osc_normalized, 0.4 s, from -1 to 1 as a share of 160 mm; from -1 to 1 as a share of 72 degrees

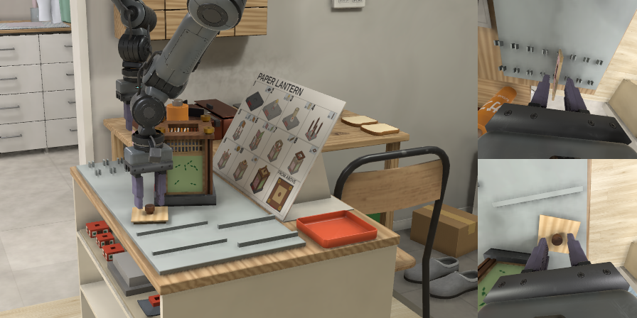R 256 -61 813, -1 0 -100, -100 -2 1, 39. L 345 303 887, 0 0 -100, -100 0 0, 31. Base. Camera -182 -1397 1362, 42 85 -31, 90 -44 2

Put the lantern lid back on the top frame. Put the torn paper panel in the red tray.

[0.003, -0.002, -0.089, 0.000, 0.000, 0.000, 0.17, 0.003, 0.001, -0.086, 0.000, 0.000, 0.000, 0.34, 0.000, 0.000, 0.000]
